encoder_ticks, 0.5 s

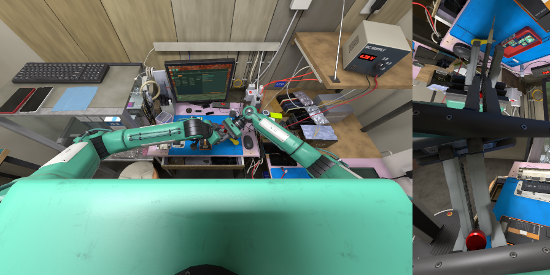R joints 32 32 -51 89 -76 79 94, 469 -58 131, -42 76 -49, 88 48 0, 22. L joints 48 27 -81 114 32 -54 27, 480 -79 175, 34 -61 -72, 87 49 0, 6. Torso joints 742. Base. Head 0 60. Camera 122 -1 765, 50 0 -87, 0 -100 0
2408,2408,1468,3057,1184,2946,3119,22,2591,2353,1128,3348,2416,1433,2358,6,742,0,0,2048,2047,2732

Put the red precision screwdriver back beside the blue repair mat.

2406,2408,1470,3024,1189,2955,3086,22,2615,2354,1111,3335,2463,1450,2310,0,742,0,0,2048,2047,2732
